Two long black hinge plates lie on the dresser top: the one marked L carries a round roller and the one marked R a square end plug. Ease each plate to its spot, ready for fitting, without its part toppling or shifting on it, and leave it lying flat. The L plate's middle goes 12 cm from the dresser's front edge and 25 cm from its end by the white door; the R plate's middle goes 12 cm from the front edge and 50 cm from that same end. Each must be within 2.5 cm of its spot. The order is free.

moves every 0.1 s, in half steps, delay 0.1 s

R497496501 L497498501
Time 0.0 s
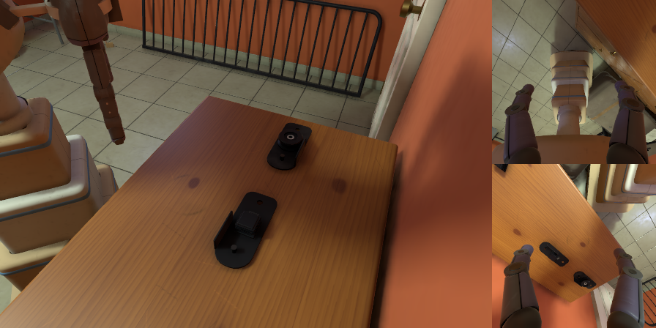C545 R454562345500600500464500593126t500426646i500574647e422470305 L424567426500600500536500407126t500575646i500426647e401487473

R499498504501502498500
R507502509506506496500
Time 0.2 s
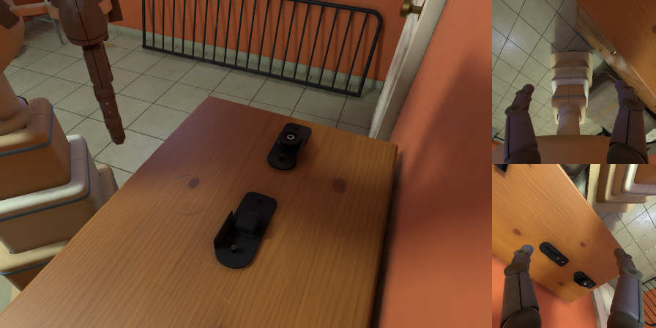C545 R454562345500600500464500593126t500426646i500574647e422470305 L424567426500600500536500407126t500575646i500426647e401488473

R523510517517516489500
R542516529530530483500e501536464
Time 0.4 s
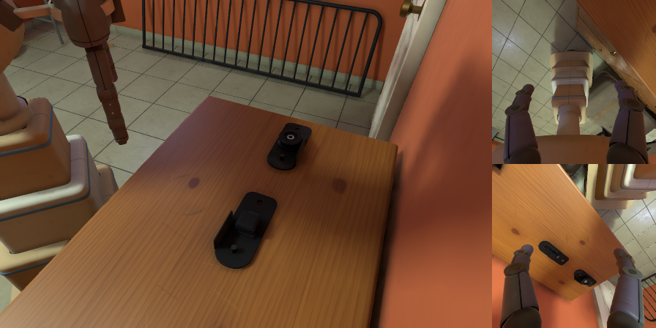C545 R456563346502600504467497594126t500426646i500574647e422471304 L424567426500600500536500407126t500575646i500426647e401488473

R560516540540542479500e499546457
R576512548552556475500e499564446
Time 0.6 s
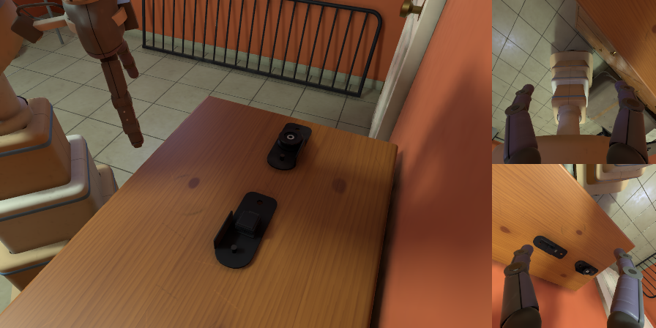C545 R462566350510598515479487597126t500426646i500574647e422475300 L424567426500600500536500407126t500575646i500426647e401488473

R592506550565572475500e497584439
R603498543577586478500e494602438
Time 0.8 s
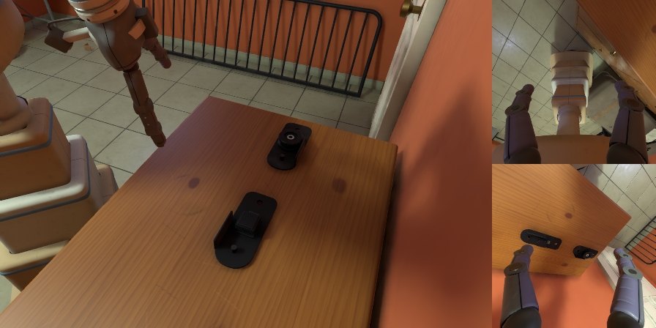C545 R471567356524592532500468595126t500426646i500574647e422481295 L424567426500600500536500407126t500575646i500426647e401487473

R608490530586596481500e490618441
R610484510596606489500e491634452
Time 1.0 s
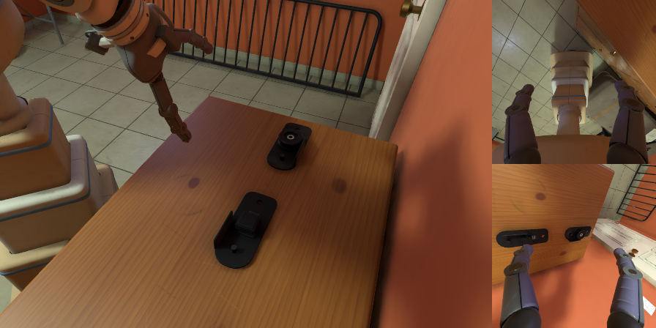C545 R484567361543578546526441576126t500426646i500574647e421491289 L424567426500600500536500407126t500575646i500426647e401488473

R601490483603612499500e487636465
R587506456607616506500e484646479
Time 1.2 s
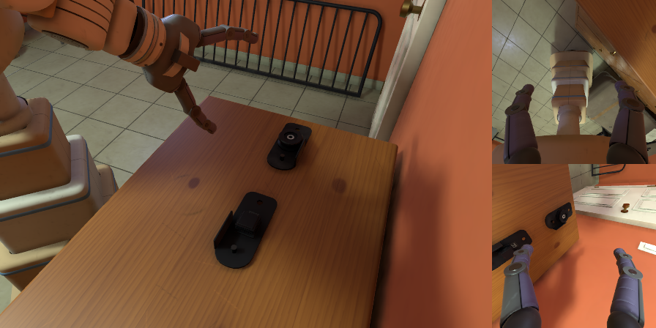C545 R497565360564559549548419534126t500426646i500574647e420504283 L424567426500600500536500407126t500575646i500426647e401487473

R561526440605612512500e483644494
R535550430605612516500e481640510
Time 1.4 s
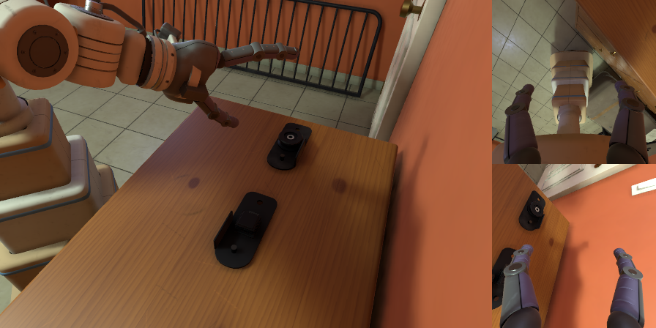C545 R506566354581544538554419479126t500426646i500574647e419519281 L424566426500600500536500407126t500575646i500426647e401488474

R506572434595604521500e481628521
R485586445585594524500e483616532
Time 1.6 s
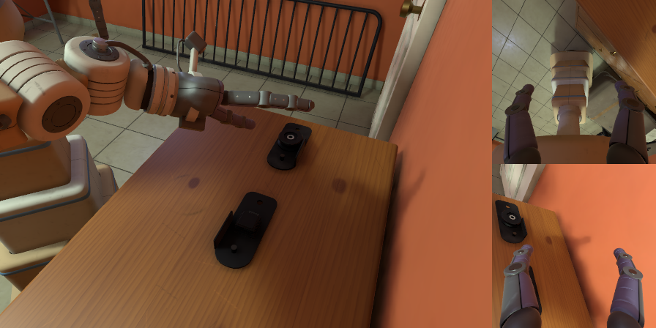C545 R509573346590540519541440431126t500426646i500574647e417533281 L424567426500600500536500407126t500575646i500426647e401488474

R468590460575584522500e486602537
R456586475561572521500e488584538
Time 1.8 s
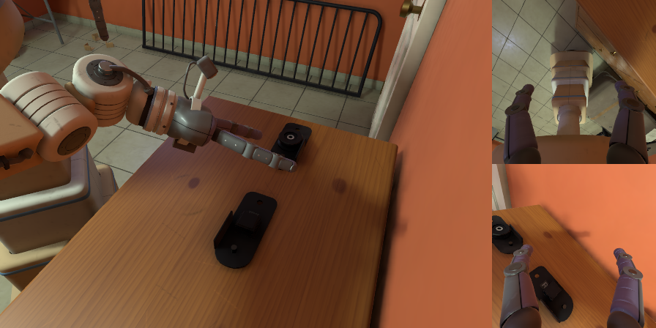C545 R507583340589545502517469407126t500426646i500574647e415545284 L424567426500600500536500407126t500575646i500426647e401488474

R455568489544556519500e492562533
R463550497533542515500e496546528
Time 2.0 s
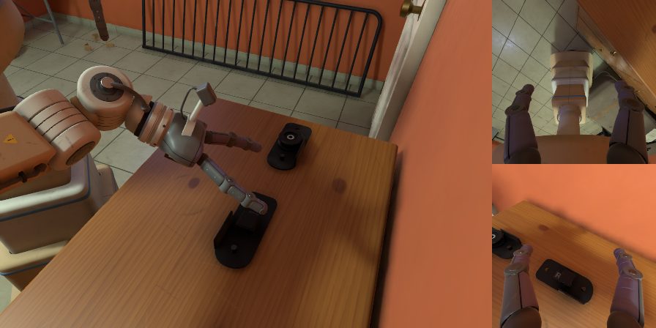C545 R502592338584553491496489401126t500426646i500574647e413554288 L424567426500600500536500407126t500575646i500426647e401488474

R478526500516522508500e497526518
R489508502506508502500e499512508
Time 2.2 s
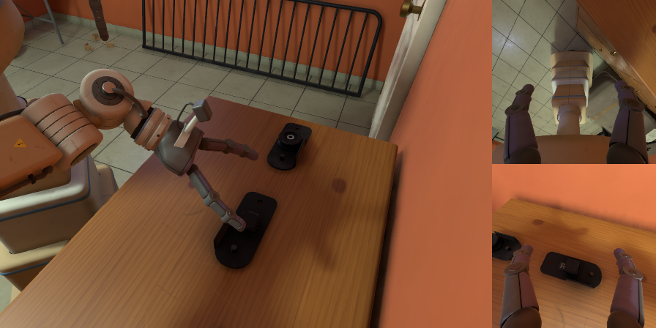C545 R499597337580558486483499401126t500426646i500574647e413559291 L424567426500600500536500407126t500575646i500426647e401488473

Re500506504
hold
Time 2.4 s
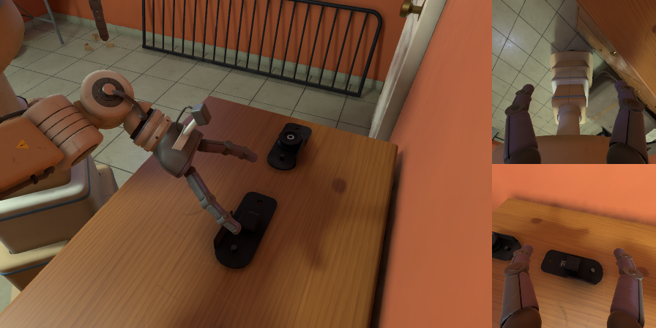C545 R498598337580558485481501402126t500426646i500574647e413559291 L424567426500600500536500407126t500575646i500426647e401488473

hold
R497498501
hold
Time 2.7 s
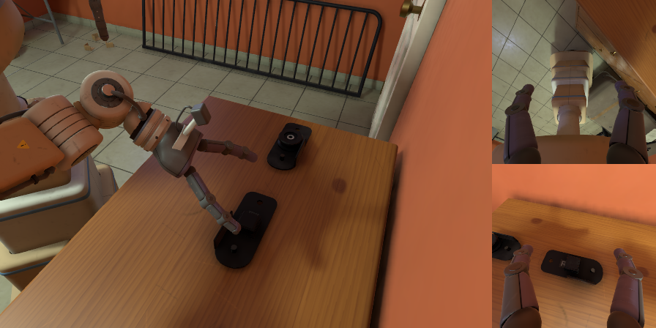C545 R498598337580558485481500402126t500426646i500574647e413559291 L424567426500600500536500407126t500575646i500426647e401487473

R509508505t500505500i500495500
R531526514e505540536
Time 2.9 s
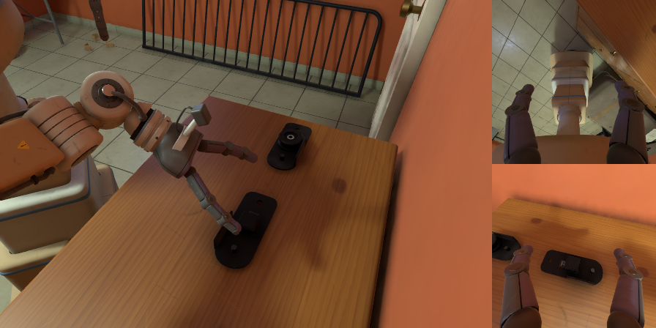C545 R499598337580558485481500402126t500426646i500574647e413560291 L424567426500600500536500407126t500575646i500426647e401488473

R544546519t500504500i500496500e507556554
R546564520t500504500i500496500
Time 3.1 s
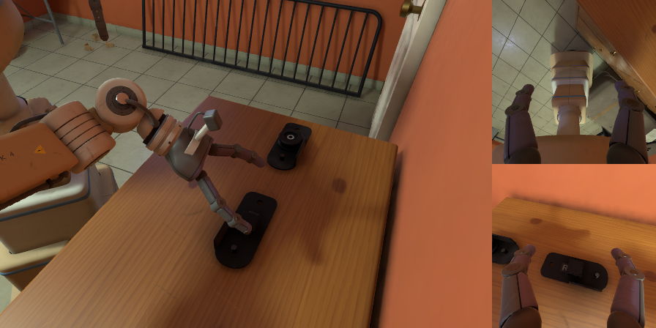C545 R504603339580558485481500402122t500430646i500569647e413563295 L424567426500600500536500407126t500575646i500426647e401487473

R540570517t500500501i500499500
R529568513t500499500i500499500
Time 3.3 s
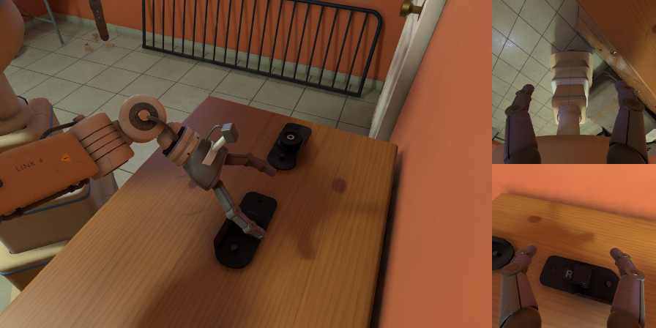C545 R509611340580558484481500402118t500432646i500567647e415569301 L424567426500600500536500407126t500575646i500426647e401488473

R514556508500498500500t500499500i500499500
R504542506t500501500
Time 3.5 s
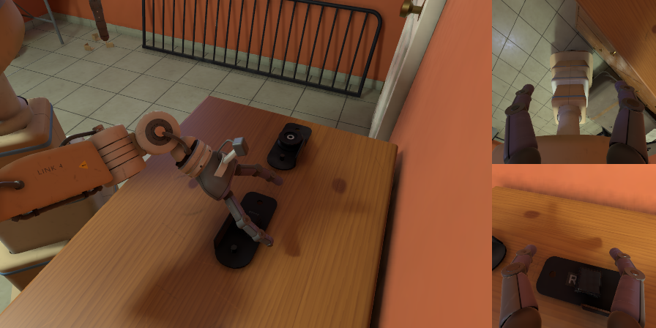C545 R512618342580558485481500402119t500431647i500567647e416572306 L424567426500600500536500407126t500575646i500426647e401487473

R497528501t500503499
R494520500t500501500
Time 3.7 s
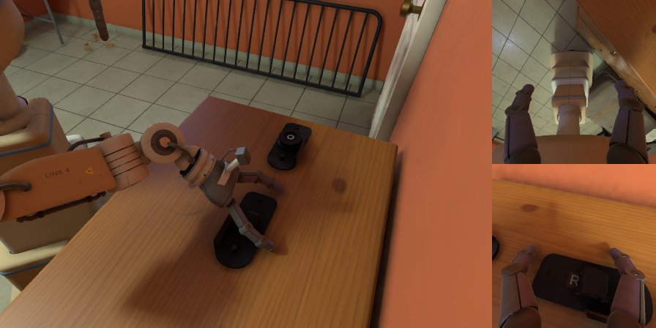C545 R513622342580559485482500402117t500432647i500566647e416574308 L424567426500600500536500407126t500575646i500426647e401487473

R492510499i500501500
R494508500t500501500i500499500
